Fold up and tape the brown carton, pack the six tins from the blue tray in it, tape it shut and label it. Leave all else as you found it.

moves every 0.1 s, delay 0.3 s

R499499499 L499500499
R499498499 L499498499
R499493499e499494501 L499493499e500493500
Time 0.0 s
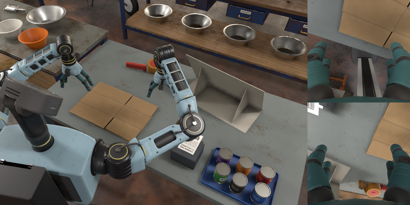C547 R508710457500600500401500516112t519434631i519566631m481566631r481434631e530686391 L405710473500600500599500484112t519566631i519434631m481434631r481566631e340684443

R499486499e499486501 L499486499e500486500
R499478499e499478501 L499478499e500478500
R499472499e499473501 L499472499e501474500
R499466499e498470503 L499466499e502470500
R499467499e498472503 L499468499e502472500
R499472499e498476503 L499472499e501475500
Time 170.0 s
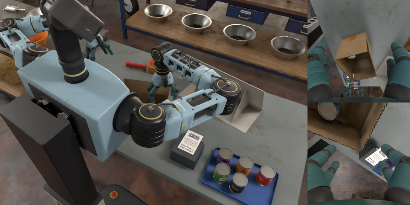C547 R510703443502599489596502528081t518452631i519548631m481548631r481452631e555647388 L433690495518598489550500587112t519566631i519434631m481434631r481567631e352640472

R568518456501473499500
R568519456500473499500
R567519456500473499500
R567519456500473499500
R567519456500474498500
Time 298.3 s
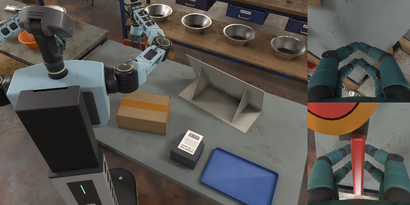C547 R472717564500600500475500403016t519484631i519515630m481515630r481484630e504675495 L376697525534594498406534507000t518504630i519495631m481495630r481504631e308663470

hold
hold
R500517500
R500537500500501499500
R500552501
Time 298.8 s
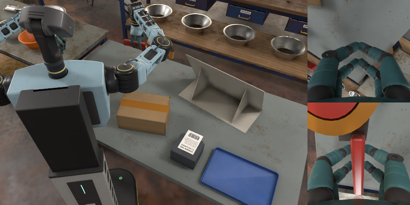C547 R473717564500600500475500403016t518484631i519515630m481515630r481484630e504675495 L376697525534594498406534507000t518504630i519495631m481495630r481504631e308663470

R500556501
R500556501501501499500
R500555501501501498500
R499547500500500497500
R498538500500498495500
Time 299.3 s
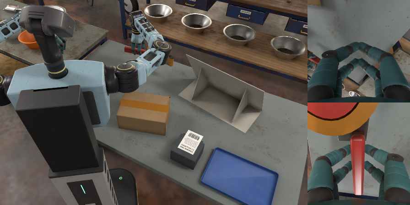C547 R473732565500600500475500403016t518484630i519515630m481515630r481484630e503681495 L376697525534594498406534507000t518504630i519495631m481495630r481504631e308663470

R497529499
R498522499
R499516498
R500510499
R500506499501500500500
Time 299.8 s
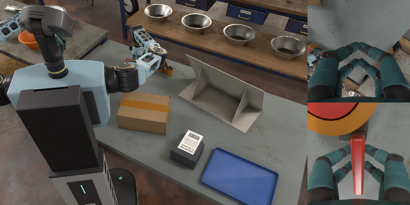C547 R472752566502600499475500403016t518484630i519515630m481515630r481484630e499688495 L376697525534594498406534507000t518504630i519495631m481495630r481504631e308663470

R500502499501500501500
R500500498
hold
hold
hold
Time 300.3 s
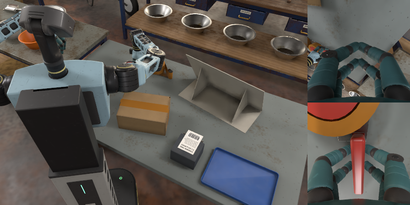C547 R472758566502600500476500403016t518484630i519515630m481515630r481484630e497690495 L376697525534594498406534507000t518504630i519495631m481495630r481504631e308663470

R500500499500500501500t500511495i500483492m500483493r500518492
Rt500500501i500499500m500499500r500499500
Rt500498500i500502500m500502500r500498500
Rt500496500i500504500m500504500r500496500
Rt500494500i500507500m500507500r500494500
Rt500493500i500507500m500507500r500494500
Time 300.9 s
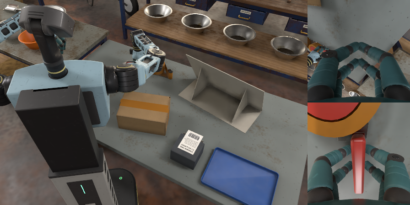C547 R472758566501600500476500403017t518483630i519516630m481516631r481483630e498691494 L376697525534594498406534507000t518504630i519495631m481495630r481504631e308663470

Rt500496500
Rt500498500
hold
hold
R500497498
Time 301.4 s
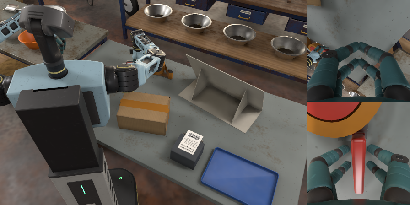C547 R472758566501600500476500403033t518475631i519524631m481524631r481476631e498691494 L376697525534594498406534507000t518504630i519495631m481495630r481504631e308663470

R499494498
R500486498
R500477499
R500465499e506485502
R499454499
R498454487497501501500
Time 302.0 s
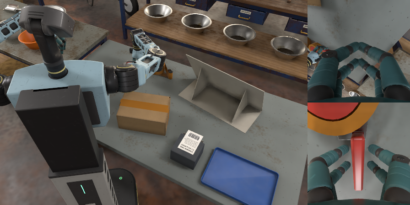C547 R472756566501600500476500403034t518475631i519525631m481525631r481475631e498690494 L376697525534594498406534507000t518504630i519495631m481495630r481504631e308663470

R496464467493502503500
R494476449488503505500
R493483439486503506500
R492485436485503506500
R492485435484503506500
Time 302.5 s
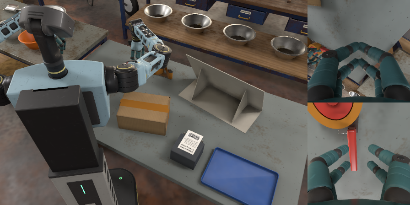C547 R471739560499600497474496403034t518475631i519525631m481525631r481475631e504684493 L376697525534594498406534507000t518504630i519495631m481495630r481504631e308663470

R492485435483503506500e523496480
R492485436483503506500
R492485436483504506500
R492485436484504505500
R492485435484504505500
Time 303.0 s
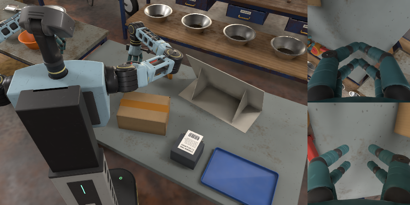C547 R468733532490597477471475408034t518475631i519525631m481525631r481475631e517684484 L376697525534594498406534507000t518504630i519495631m481495630r481504631e308663470

R492485435483503505500
R491485435483503505500
R491485436483503505500
R493488447486502504500
R496492467
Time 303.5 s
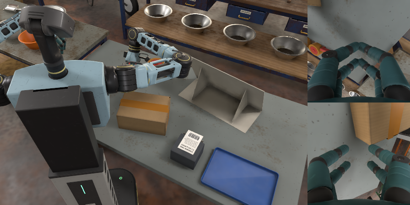C547 R465726505482588457469453417034t518475631i519525631m481525631r481475631e526681473 L376697525534594498406534507000t518504630i519495631m481495630r481504631e308663470

R498496486495501502500
hold
hold
hold
hold
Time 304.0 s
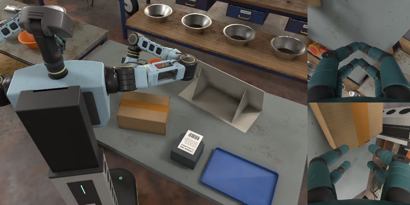C547 R463722488477581445469441426034t518475631i519525631m481525631r481475631e531678466 L376697525534594498406534507000t518504630i519495631m481495630r481504631e308663470

R500500499
hold
R500501499
hold
R500500499
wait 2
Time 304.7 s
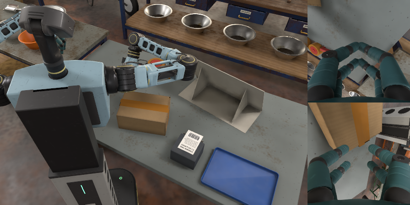C547 R463722488476580445469440426034t518475631i519525631m481525631r481475631e531678466 L376697525534594498406534507000t518504630i519495631m481495630r481504631e308663470

B498498499
B494492497
B487483495
B479474492
B471465489
B466458487
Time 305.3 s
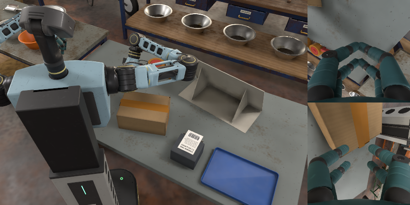C547 R465722487477580445468440427034t518475631i519525631m481525631r481475631e533678465 L378698525535594497407535507000t518504630i519495631m481495630r481504631e310663470

B462453485
B459449483
B456447483
B456446483
B457447483
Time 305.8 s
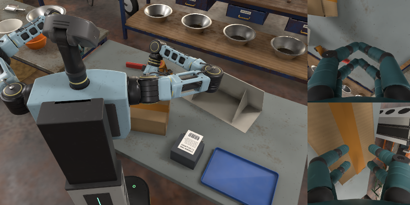C547 R491722471474580446465440428034t518475631i519525631m481525631r481475631e555678447 L406697512534594496407534511000t518504630i519495631m481495630r481504631e332663461

B459450483
B462454485
B467460487
B473467490
B480475492
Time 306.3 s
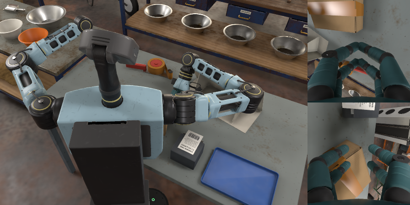C547 R525723448470580448461440430034t518475631i519525631m481525631r481475631e587678420 L443697494534594494408534517000t518504630i519495631m481495630r481504631e366663448

B487484495
B494493498
hold
hold
hold
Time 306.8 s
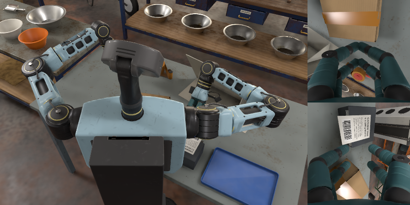C547 R541723435469580449459440431034t518475631i519525631m481525631r481475631e605679404 L460697484533594493408534520000t518504630i519495631m481495630r481504631e384663439

hold
hold
hold
hold
hold
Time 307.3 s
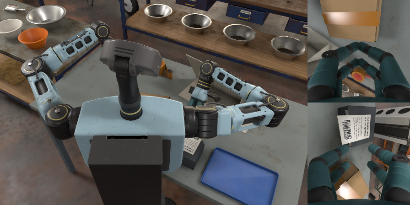C547 R540722435469580449459440431034t518475631i519525631m481525631r481475631e605678403 L460697484534594493408534520000t518504630i519495631m481495630r481504631e385663439

R508512493499500501500t500504500i500496500m500496500r500504500
R516524487498499501500
R520535485495499503500t500504500m500496500
R517538488493499504500i500497500m500497500r500503500
R510538493490499506500t500508498i500487496m500486496r500513496
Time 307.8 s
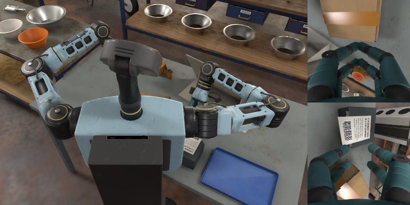C547 R542725434469579448459439432031t518477631i519524631m481524631r481476631e605678403 L459697484534594493408534520000t518504630i519495631m481495630r481504631e385663439

R504536497488499507500t500502499i500496499m500495499r500504499
R501529499486500508500t500509498i500487496m500487496r500513496
R500521500485500509500t500496501i500505502m500506502r500495502
R500513500484500509500
R499508499484500509500t500494502
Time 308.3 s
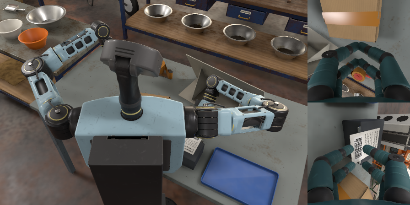C547 R547740431463568437466427441015t518483629i519515629m481514629r481485629e605682401 L460697484534594493408534520000t518504630i519495631m481495630r481504631e385663439

R498505497485500509500
R497503495486500508500i500502501r500498501
R496502493488500507500
R495501491491500505500
R496500493495500503500
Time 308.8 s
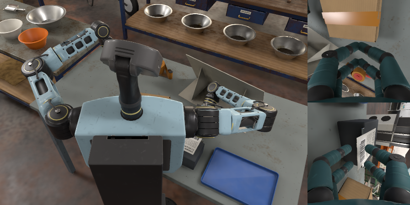C547 R547745430455546423477411461023t518480631i519519631m481519631r481481631e600691407 L460697484534594493408534520000t518504630i519495631m481495630r481504631e385663439

hold
hold
hold
R498500498t500505500i500495500m500495500r500505500
R498501497
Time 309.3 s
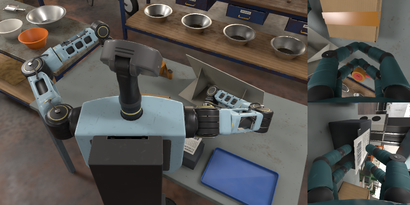C547 R546745428452534419482406471024t518480631i519520631m481520631r481480631e598694408 L460697484534594493408534520000t518504630i519495631m481495630r481504631e385663439

Rt500505500i500495500r500505500
R499500498t500505500i500495500m500495500r500505500
Rt500505500i500495500m500495500r500505500
Rt500505500i500495500r500505500
Rt500505500i500495500m500495500r500505500
Rt500505500i500495500m500495500r500505500
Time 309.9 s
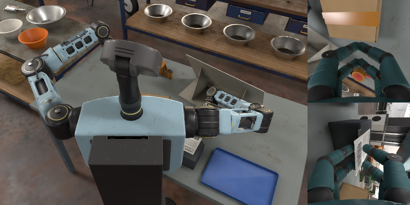C547 R545746427453534419482406470012t518486631i519514631m481514631r481486631e598694408 L460697484534594493408534520000t518504630i519495631m481495630r481504631e385663439

Rt500505500i500495500r500505500
Rt500504500i500495500m500495500r500505500
Rt500503498i500495498m500496498r500504498
Rt500507496i500489494m500490495r500510495
Rt500511494i500483490m500484491r500516491
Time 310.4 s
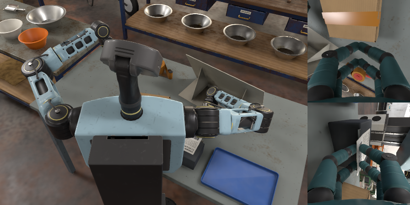C547 R545746427453535419482406470000t518493632i519508632m481508631r481493631e598694408 L460697484534594493408534520000t518504630i519495631m481495630r481504631e385663439

Ri500483490m500484491r500516491
hold
Ri500484492m500485492r500515492
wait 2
R501500502
R502499504
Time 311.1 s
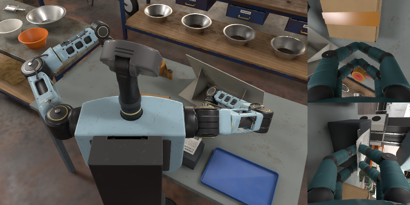C547 R545746427452534419482406471000t518494630i519506631m481506630r481495630e598694408 L460697484534594493408534520000t518504630i519495631m481495630r481504631e385663439

R504499507
R506499510
R508498512501500499500
R507498510502500499500
R503495505507500496500i500482490m500483491r500514493
R501493501511500494500
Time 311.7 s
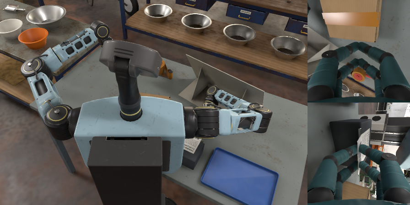C547 R546745429452534419482406470000t518495630i519507631m481507630r481495630e598695409 L459697484534594493408534520000t518504630i519495631m481495630r481504631e385663439

R499491498514500492500
R498489497515500491500
R498488496515500491500
R498486496515500491500
R498483497515500491500
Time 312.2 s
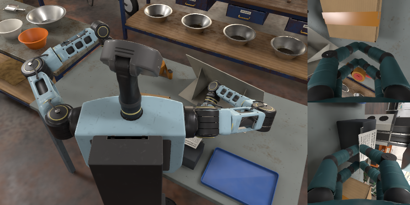C547 R548743432456548424476412459000t518496630i519507631m481507631r481496630e600691407 L460697484534594493408534520000t518504630i519495631m481495630r481504631e385663439

R499481498514500492500
R499486499509500494500
hold
hold
R500499499
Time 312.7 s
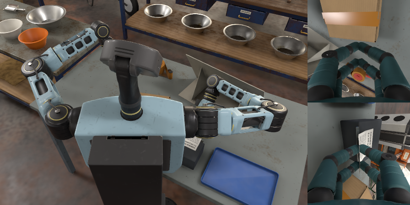C547 R547737431463569438465428440000t518496630i519507631m481507631r481496630e605683401 L460697484534594493408534520000t518504630i519495631m481495630r481504631e385663439

hold
R500498498501500500500
R499493499502500499500
R499487499503500498500
R499481499504500498500
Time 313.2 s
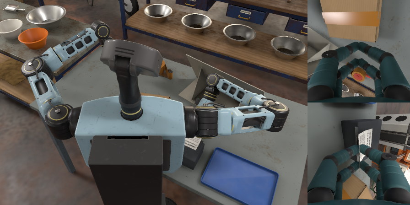C547 R547737431465571439464429439000t518496630i519507631m481507631r481496630e606681400 L460697484534594493408534520000t518504630i519495631m481495630r481504631e385663439

R498476498
R498473496
R498472496499500501500t500507496m500482490r500512493
R497471494497500502500
R496470493495500503500
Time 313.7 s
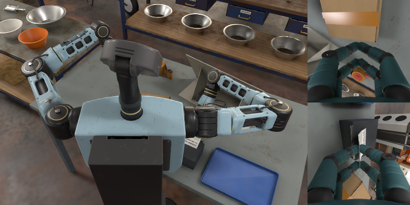C547 R547730431466574442462433436000t518496630i519507631m481507631r481496630e606678398 L460697484534594493408534520000t518504630i519495631m481495630r481504631e385663439

R495471493494500503500
R495475493493500504500
R497484495
R498492497
R499497498
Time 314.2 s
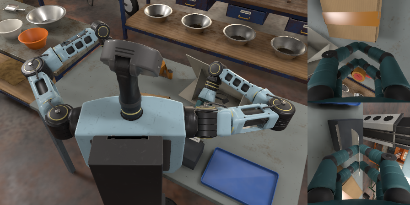C547 R546717428464570439464429439000t518495629i519506631m481507630r481495630e607675397 L460697484534594493408534520000t518504630i519495631m481495630r481504631e385663439

hold
R499499499499499500500
R499500499
hold
R499500500500502500500
